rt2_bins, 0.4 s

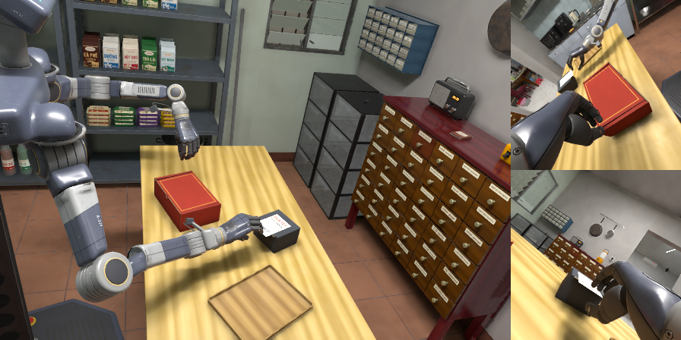R 613 -278 901, 74 9 -67, 66 8 74, 30, tips 15 24 124, 21 69 125, 4 69 125, -12 70 122, -28 72 109. L 536 138 972, 0 0 -100, -5 100 0, 5, tips 15 -36 125, 21 -57 125, 4 -57 125, -12 -57 121, -27 -60 109. Base. Camera 23 -1070 1727, 50 70 -51, 85 -50 15

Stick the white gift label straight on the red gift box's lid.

0 136 129 127 128 128 128 175 128 128 128 128 128 128 128 128 128 128 128 128 128 128 128 128 128 128 128 128 128 240 128 128 128 128 128 128 128 128 128 128 128 128 128 128 128 128 128 128
